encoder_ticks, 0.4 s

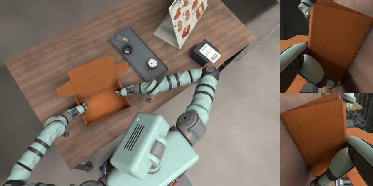R joints 52 76 -63 132 26 -28 24, 457 -131 36, 58 13 -80, 16 95 27, 37, tips 8 -8 103, 17 41 103, 5 42 98. L joints 60 66 -64 115 98 -21 -55, 494 83 39, 50 -33 -80, 15 94 -29, 33, tips 13 -5 104, 18 -59 106, 4 -40 100. Torso joints 178. Base. Camera 119 131 1179, 22 -29 -93, -57 -81 12
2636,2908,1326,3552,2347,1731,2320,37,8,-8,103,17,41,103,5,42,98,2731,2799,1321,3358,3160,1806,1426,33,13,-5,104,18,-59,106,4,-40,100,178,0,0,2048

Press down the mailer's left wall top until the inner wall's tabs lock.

2604,2890,1334,3528,2303,1754,2311,21,8,-7,103,18,41,103,5,29,97,2727,2799,1326,3353,3175,1805,1411,17,13,-4,104,18,-60,105,3,-26,89,177,0,0,2048
